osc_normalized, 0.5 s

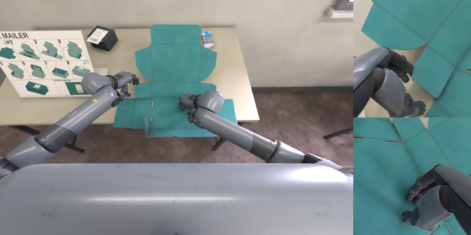R 453 -50 820, -2 -1 -100, 80 60 -3, 20, tips 17 28 124, 25 64 125, 6 65 125, -14 65 121. L 550 219 861, 12 -5 -99, -90 42 -13, 48, tips 17 -14 123, 26 -79 125, 6 -79 124, -15 -79 121. Base. Head 0 65. Camera 108 1 1485, 42 0 -91, 0 -100 0

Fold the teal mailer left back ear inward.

[0.000, 0.000, 0.000, 0.000, 0.000, 0.000, 0.53, 0.000, 0.000, 0.000, 0.003, 0.007, -0.003, 0.000, 0.000, 0.000, 0.000, 0.000, 0.000, -0.183, -0.281, 0.151, -0.021, -0.051, -0.006, -0.01, 0.000, 0.000, 0.000, 0.000, 0.000, 0.000, 0.000, 0.000, 0.000, 0.000, 0.000, 0.000, 0.000, 0.000, 0.000, 0.000, 0.000]
